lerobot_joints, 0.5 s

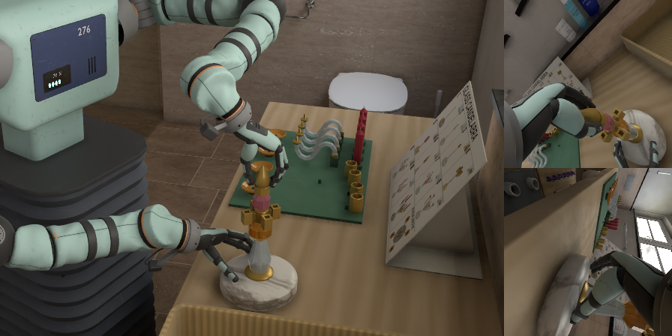R joints 40 29 -68 94 4 -27 -4, 468 34 36, 80 14 -59, -11 99 8, 79, tips 3 -5 103, 13 87 104, 3 85 105. L joints 97 31 -85 95 104 -120 161, 506 38 240, -1 0 -100, -80 -60 0, 24, tips 13 -20 105, 20 -56 106, 6 -56 105. Torso joints 290. Base. Camera 1036 -834 818, -47 74 -48, 84 55 2
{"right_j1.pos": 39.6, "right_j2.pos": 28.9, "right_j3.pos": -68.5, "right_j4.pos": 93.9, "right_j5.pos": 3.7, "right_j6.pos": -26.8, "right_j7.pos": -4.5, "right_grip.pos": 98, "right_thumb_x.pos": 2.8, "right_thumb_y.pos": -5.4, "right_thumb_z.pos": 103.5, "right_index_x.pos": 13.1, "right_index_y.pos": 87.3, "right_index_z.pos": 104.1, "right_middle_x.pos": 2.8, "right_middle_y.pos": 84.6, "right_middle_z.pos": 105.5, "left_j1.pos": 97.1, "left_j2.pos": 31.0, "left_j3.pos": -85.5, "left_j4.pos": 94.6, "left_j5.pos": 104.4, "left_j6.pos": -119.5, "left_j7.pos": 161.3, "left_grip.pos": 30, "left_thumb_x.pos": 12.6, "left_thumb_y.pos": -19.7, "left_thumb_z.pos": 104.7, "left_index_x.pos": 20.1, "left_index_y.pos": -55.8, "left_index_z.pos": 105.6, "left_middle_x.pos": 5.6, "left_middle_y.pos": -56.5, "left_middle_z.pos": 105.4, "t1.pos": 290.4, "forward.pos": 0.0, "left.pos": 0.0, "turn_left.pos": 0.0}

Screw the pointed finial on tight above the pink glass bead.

{"right_j1.pos": 39.7, "right_j2.pos": 28.7, "right_j3.pos": -68.8, "right_j4.pos": 92.8, "right_j5.pos": 3.8, "right_j6.pos": -26.2, "right_j7.pos": -4.5, "right_grip.pos": 97, "right_thumb_x.pos": 12.5, "right_thumb_y.pos": -6.2, "right_thumb_z.pos": 104.5, "right_index_x.pos": 17.8, "right_index_y.pos": 85.5, "right_index_z.pos": 105.1, "right_middle_x.pos": 3.1, "right_middle_y.pos": 84.4, "right_middle_z.pos": 105.4, "left_j1.pos": 88.3, "left_j2.pos": 38.0, "left_j3.pos": -77.1, "left_j4.pos": 103.6, "left_j5.pos": 86.5, "left_j6.pos": -106.8, "left_j7.pos": 130.1, "left_grip.pos": 7, "left_thumb_x.pos": 14.6, "left_thumb_y.pos": -37.5, "left_thumb_z.pos": 99.5, "left_index_x.pos": 19.0, "left_index_y.pos": -47.2, "left_index_z.pos": 103.3, "left_middle_x.pos": 5.4, "left_middle_y.pos": -48.5, "left_middle_z.pos": 102.6, "t1.pos": 290.0, "forward.pos": 0.2, "left.pos": -0.1, "turn_left.pos": 0.0}
